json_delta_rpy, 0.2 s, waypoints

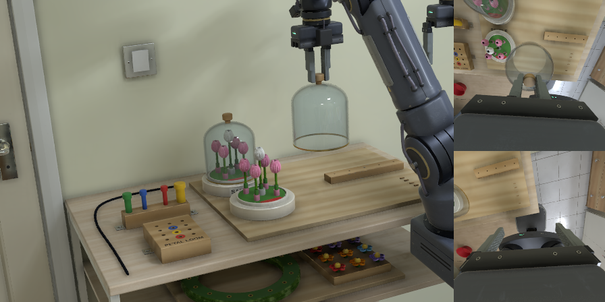R 377 -7 342, 0 0 -100, 0 -100 0, 110. L 442 299 319, 0 -1 -100, 11 -99 0, 25. Base. Camera -1097 894 673, 93 -22 -30, -25 -97 -7

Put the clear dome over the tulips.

{"right": {"position": {"x": 0.2, "y": -0.1, "z": 0.0}}, "left": {"position": {"x": 1.1, "y": 52.2, "z": 22.0}, "rotation": {"roll": 0.1, "pitch": -0.4, "yaw": 0.0}, "grip": 0.00}, "base": {"forward": -0.2, "left": 0.1, "turn_left": 0.0}}
